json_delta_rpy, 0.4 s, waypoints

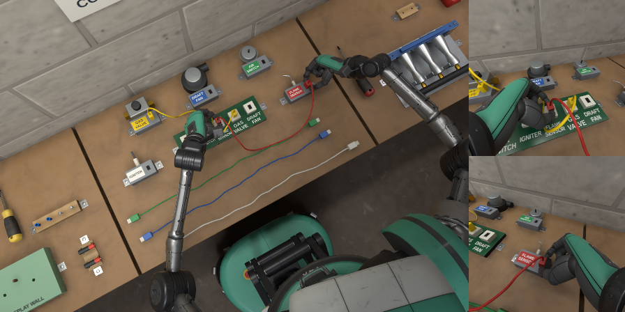R 567 -324 46, -8 51 -85, 100 3 -7, 9, tips 16 29 124, 16 62 125, 7 45 63, -10 43 56, -22 42 51. L 593 -5 56, 1 -59 -81, -100 -2 1, 9, tips 16 -29 124, 15 -62 125, 7 -45 63, -10 -43 56, -22 -42 51. Base. Camera 279 103 1070, 18 -10 -98, -48 -88 0

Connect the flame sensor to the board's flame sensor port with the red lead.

{"right": {"position": {"x": -0.1, "y": 0.2, "z": -0.4}, "grip": 0.15, "thumb": {"thumb_x": -1.1, "thumb_y": -3.2, "thumb_z": 0.0}, "index": {"index_x": -1.0, "index_y": 5.0, "index_z": 0.0}, "middle": {"middle_x": -1.0, "middle_y": -0.9, "middle_z": 4.9}, "ring": {"ring_x": 0.1, "ring_y": -2.2, "ring_z": 8.5}, "little": {"little_x": 0.8, "little_y": -2.6, "little_z": 7.1}}, "left": {"position": {"x": 0.7, "y": -3.1, "z": 19.3}, "rotation": {"roll": 11.1, "pitch": -0.3, "yaw": -0.5}, "thumb": {"thumb_x": -1.1, "thumb_y": -1.1, "thumb_z": 0.0}, "index": {"index_x": -0.2, "index_y": 1.3, "index_z": 0.0}, "middle": {"middle_x": -1.0, "middle_y": 1.0, "middle_z": 11.0}, "ring": {"ring_x": 0.0, "ring_y": 3.0, "ring_z": 10.0}, "little": {"little_x": 1.0, "little_y": 3.0, "little_z": 9.0}}, "base": {"forward": 0.1, "left": -0.1, "turn_left": 0.0}}
